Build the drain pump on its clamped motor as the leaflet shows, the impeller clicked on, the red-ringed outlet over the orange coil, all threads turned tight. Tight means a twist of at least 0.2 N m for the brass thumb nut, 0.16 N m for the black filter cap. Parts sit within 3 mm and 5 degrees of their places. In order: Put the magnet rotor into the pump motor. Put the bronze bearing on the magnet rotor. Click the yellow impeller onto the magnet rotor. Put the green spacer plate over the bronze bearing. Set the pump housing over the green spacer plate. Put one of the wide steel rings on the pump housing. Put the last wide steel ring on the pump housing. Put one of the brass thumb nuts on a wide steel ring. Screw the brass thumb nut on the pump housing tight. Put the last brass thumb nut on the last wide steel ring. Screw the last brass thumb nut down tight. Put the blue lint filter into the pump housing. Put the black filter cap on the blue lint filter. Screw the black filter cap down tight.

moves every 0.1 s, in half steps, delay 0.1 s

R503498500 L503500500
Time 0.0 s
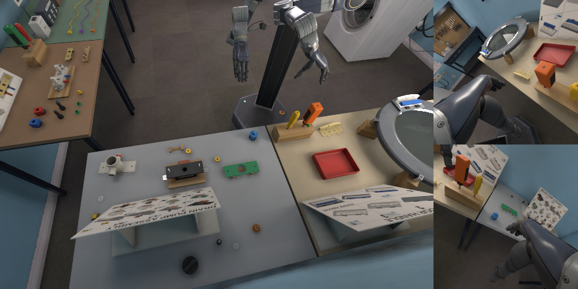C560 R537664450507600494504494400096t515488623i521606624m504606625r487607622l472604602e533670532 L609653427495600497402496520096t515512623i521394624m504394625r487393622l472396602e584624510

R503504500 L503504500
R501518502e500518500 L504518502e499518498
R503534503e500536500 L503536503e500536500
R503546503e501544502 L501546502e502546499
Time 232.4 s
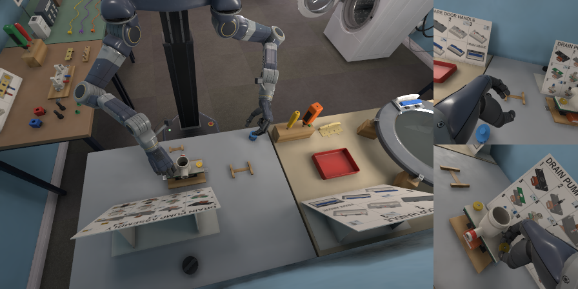C560 R453696333500600500560501420017t514531624i523561624m506565625r491540561l479540556e372654396 L543679375440569459444500583036t516479624i524428625m507428626r490460566l478461559e576648495

R499498498500556500500m499483492l500500498
R499498498500562500500t507530487r499500497l500501498e531508488
R496498498500566500500t510530487r499501498l500501498
R496498498498566501500
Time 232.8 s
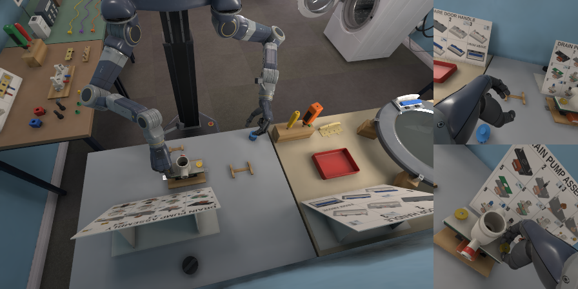C560 R454696333500600501523501403015t507532623i523559624m507565625r490540558l479540553e377657395 L543679375440569459444500583036t516479624i524428625m507428626r490460566l478461559e576648495

R495498497498566501500t515529488i498492497r500501499l500501499
R493496498500558500500t517530487m498481491r500501499l500501499e548498480
R489496499501550502500t509530487i499492498m498477490
R487498500500534503500t500522490m499476489r500501499
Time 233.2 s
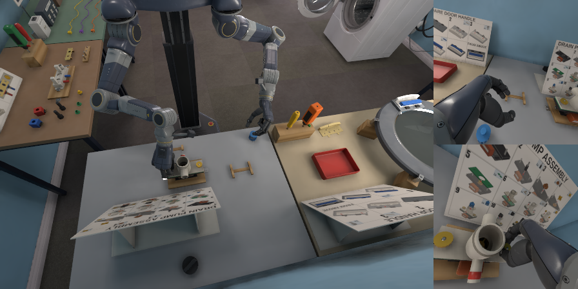C560 R455696332501600500480500402001t523544620i522555622m506565625r490541557l478542552e387658392 L543679374440568459444500583036t516479624i524428625m507428626r490460566l478461559e576648495

R489500509501514502500i499490497m500483493r500501499
Rt495512494i498489495m499484493
Ri498488495m496484493r500501499
R498498504500500500500t494513494
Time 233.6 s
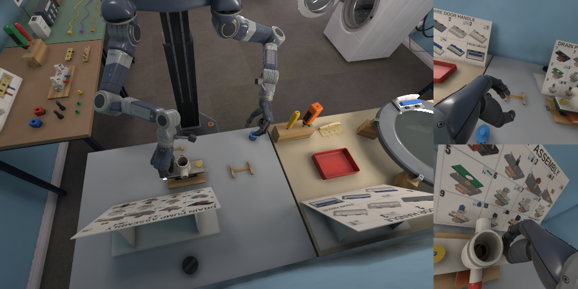C560 R454695331501600499469500405000t525551617i523557624m507561625r490542556l478542551e391658390 L543679374440569459444500583036t516479624i524428625m507428626r490460566l478461559e576648495

Ri498486495m498482492
hold
Rt496512494i497483494
Rt496513493m497484492
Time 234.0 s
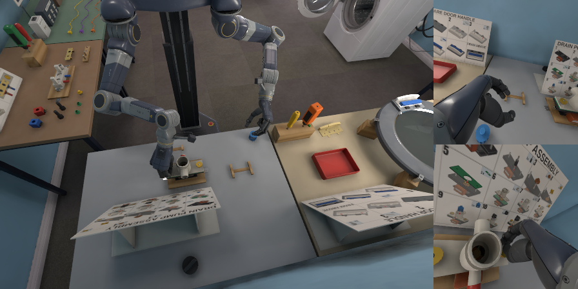C560 R454695330501600498469499405000t523553617i524559625m508558625r490543556l478542551e391658390 L543679374440569459444500583036t516479624i524428625m507428626r490460566l478461559e576648495

R500498503500500500500i497482493
Rm497484492
hold
Rt497512492i496483493m498486493
hold
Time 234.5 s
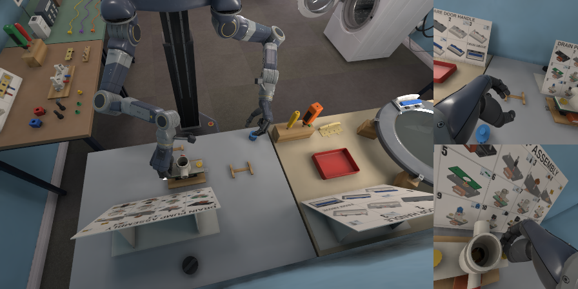C560 R454695329502600498469498405000t521553617i524559626m506555624r490543556l478542551e391658390 L543679374440569459444500583036t516479624i524428625m507428626r490460566l478461559e576648495

Rt497506495i498488495m499490494r500500501l500500501
Rt495487502i501500499m501503498r500499504l501499504
Rt494470505i502513501m501514500r500498508l501498507
Rt495469505i501517502m501516501r500498505l500499504
Rt494467507i501513502m501514502r500500502
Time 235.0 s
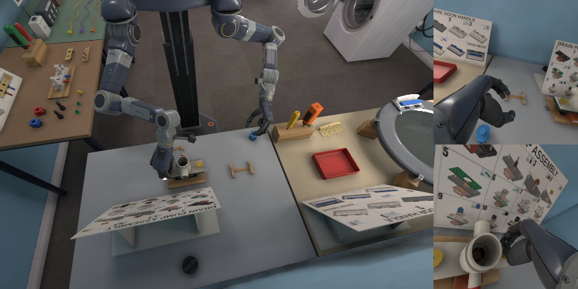C560 R454695330502600498469498405000t519548616i524561625m506559624r490542560l479540555e391658390 L543679374440569459444500583036t516479624i524428625m507428626r490460566l478461559e576648495

Rt496473505i500505500m500506501r500500502l500500502
Rt497478504i500500499l500500502
Rt498479504
Rt498482504r500500502l500499501
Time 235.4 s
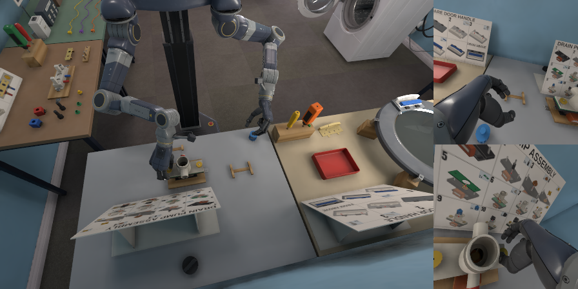C560 R454693329502600497468498405031t515527621i524573627m506572625r490541564l478540558e391657390 L543679374440569459444500583036t516479624i524428625m507428626r490460566l478461559e576648494

Rt499484503
R496506508503488503500t501502500i500499500
R493502516503472503500t501510499r500499501l501500501
R494502515501462502500t501510500
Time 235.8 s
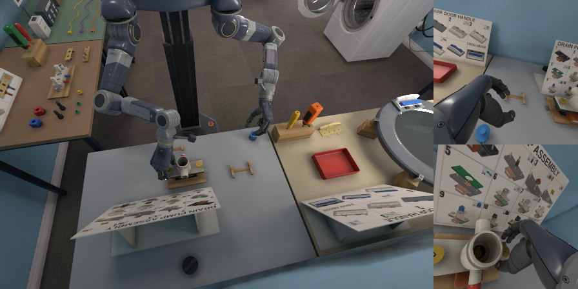C560 R454695331501600500472500404047t514511625i524573626m506572625r490541566l478539559e391658390 L543679374440568459444500583036t516479624i524428625m507428626r490460566l478461559e576648495

R496500508502456499500t501506500
R497498503502444499500i499500499e453492515
R496500501500428500500
R496498501500420500500
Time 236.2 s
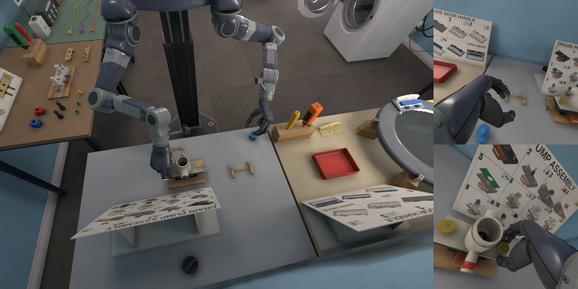C560 R453696333500600501506501400036t515521625i524572626m506572625r490540566l479539560e382658394 L543679375440569459444500583036t516479624i524428625m507428626r490460566l478461559e576648495

R497498503500420500500
R497498500499442498500e474482503
hold
R498498501
